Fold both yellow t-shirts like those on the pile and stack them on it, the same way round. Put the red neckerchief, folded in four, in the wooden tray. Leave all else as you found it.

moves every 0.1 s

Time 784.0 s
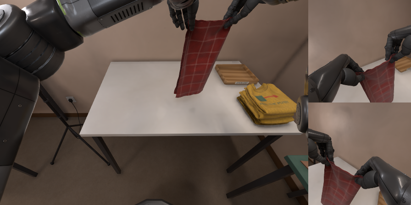C547 R565532373456587521473465590000t515536625i522549625m504549626r488547622l473549609e604560296 L534532368534587534505535406000t516462625i522450625m504453625r487453622l473451609e445524305 E500542

R506498498 L506498497
Le505496499
hold
hold
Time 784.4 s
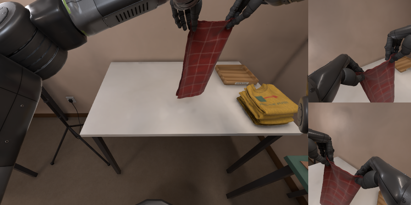C547 R566532373456587521473465589000t515536625i522549625m504549626r488547622l473549609e605560295 L535532368533588535505535407000t516462625i522450625m504453625r487453622l473451609e448523304 E500542

hold
R499499499
hold
hold
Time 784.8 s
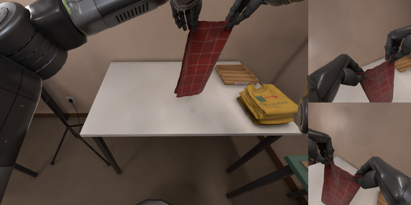C547 R566532374456587521473465590000t515536625i522549625m504549626r488547622l473549609e605560295 L536533368534588535505535406000t516462625i522450625m504453625r487453622l473451609e448523304 E500542

hold
hold
R498498497 L497498498
R497497497 L497497497
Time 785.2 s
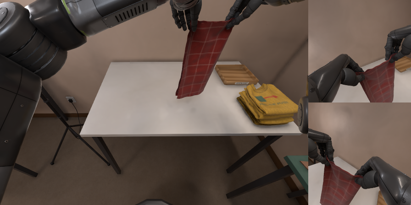C547 R566532373456587521473465590000t515536625i522549625m504549626r488547622l473549609e605560295 L535532368534588535505535406000t516462625i522450625m504453625r487453622l473451609e447523304 E500542

hold
hold
hold
hold
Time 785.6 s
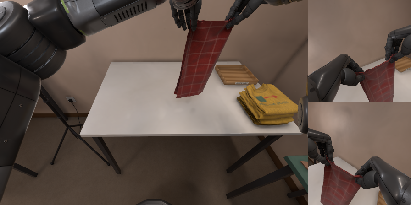C547 R566532373456587521473465590000t515536625i522549625m504549626r488547622l473549609e605560295 L535532368534588535505535406000t516462625i522450625m504453625r487453622l473451609e447523304 E500542

hold
hold
hold
hold
